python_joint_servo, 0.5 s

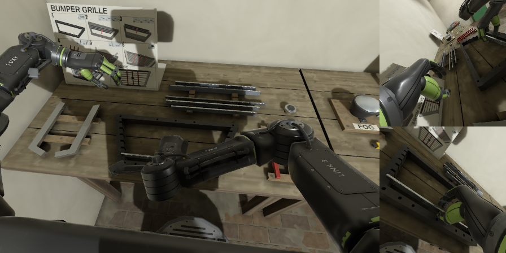R joints 62 -1 -99 116 18 -111 105, 328 97 33, 13 1 -99, 99 3 13, 13, tips 15 33 124, 23 61 125, 7 61 125, -10 41 62, -22 40 56. L joints 68 50 -63 44 -45 88 88, 547 339 118, 6 -42 -91, -15 89 -42, 39, tips 15 -20 124, 24 -74 125, 7 -74 125, -10 -40 66, -22 -39 59. Torso joints 449. Base. Head 6 55. Camera 95 11 547, 57 6 -82, 11 -99 0
right.servo_j([1.080, -0.018, -1.721, 2.025, 0.320, -1.944, 1.841])
right.gripper.move(0.013)
right.move_thumb(0.015, 0.033, 0.124)
right.move_index(0.023, 0.061, 0.125)
right.move_middle(0.007, 0.061, 0.125)
right.move_ring(-0.010, 0.041, 0.062)
right.move_little(-0.022, 0.040, 0.056)
left.servo_j([1.188, 0.874, -1.096, 0.773, -0.784, 1.535, 1.533])
left.gripper.move(0.039)
left.move_thumb(0.015, -0.020, 0.124)
left.move_index(0.024, -0.074, 0.125)
left.move_middle(0.007, -0.074, 0.125)
left.move_ring(-0.010, -0.040, 0.066)
left.move_little(-0.022, -0.039, 0.059)
torso.move(0.449)
base.move(0.000, 0.000, 0.000)
head.move(0.106, 0.961)

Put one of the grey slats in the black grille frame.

right.servo_j([1.143, -0.036, -1.662, 2.076, 0.400, -2.012, 1.838])
right.gripper.move(0.016)
right.move_thumb(0.015, 0.030, 0.124)
right.move_index(0.024, 0.061, 0.125)
right.move_ring(-0.010, 0.041, 0.066)
right.move_little(-0.022, 0.040, 0.058)
left.servo_j([1.189, 0.874, -1.096, 0.772, -0.784, 1.536, 1.533])
left.move_middle(0.007, -0.073, 0.125)
left.move_little(-0.021, -0.039, 0.059)
